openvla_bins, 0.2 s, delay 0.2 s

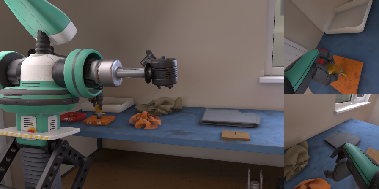R 122 -42 1448, -5 70 71, 99 -6 13, 26, tips 15 18 124, 15 75 125, 6 43 74, -10 40 66, -21 39 60. L -253 71 1561, 5 99 15, 51 10 -85, 28, tips 17 -25 124, 24 -66 125, 6 -68 125, -10 -40 58, -21 -40 53. Base. Camera 429, -4 -98 -18

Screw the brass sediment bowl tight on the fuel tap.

128 128 128 128 128 128 69 128 128 128 128 128 128 128 128 128 128 128 128 128 128 128 128 127 128 134 207 141 32 128 127 128 128 128 128 128 128 128 128 128 128 128 128 128 128 128 128
